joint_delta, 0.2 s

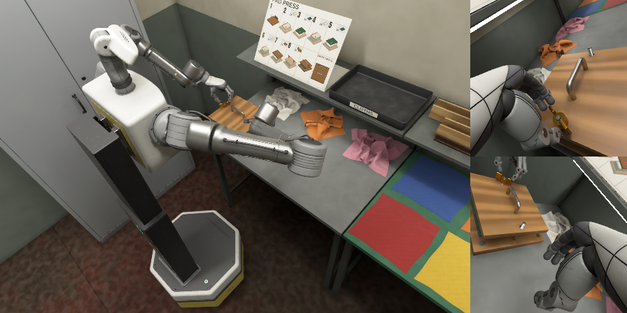R joints 50 73 -84 135 26 -44 58, 499 -193 988, 0 0 -100, 78 63 0, 54, tips 13 15 134, 25 86 136, 6 86 135, -11 87 131. L joints 62 66 -104 108 7 -9 78, 569 184 923, -1 -18 -98, -70 70 -12, 39, tips 15 -26 134, 25 -81 135, 7 -80 135, -11 -43 68. Torso joints 850. Base. Camera -233 -924 2050, 38 53 -76, 70 -70 -14

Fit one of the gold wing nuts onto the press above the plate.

R499499500499499500500501t500500500m500499500r500500500 L514509495534492433558501t500501500i500500500m500500501r500499503 B500500500
